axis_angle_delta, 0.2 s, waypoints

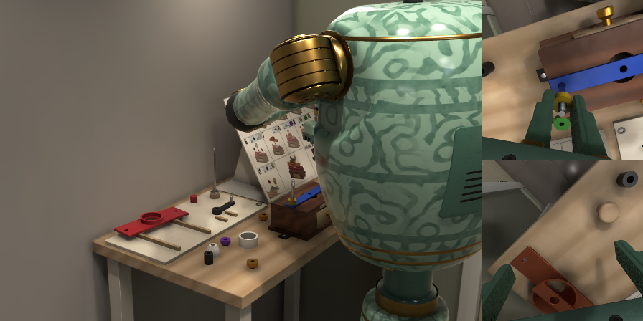R 446 -332 111, 1 -1 -100, 14 99 0, 106. L 396 -94 124, 0 0 -100, 13 99 0, 18. Base. Camera -888 939 697, 81 -49 -32, -52 -85 0

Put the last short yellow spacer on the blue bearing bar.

right position: 0.0 0.0 -0.1; rotation: 0.44 0.32 0.84 0.5
left position: 0.0 0.0 -1.9; rotation: 0.04 0.51 -0.86 0.5; gripper: 0.1
base: 0.0 0.0 0.0
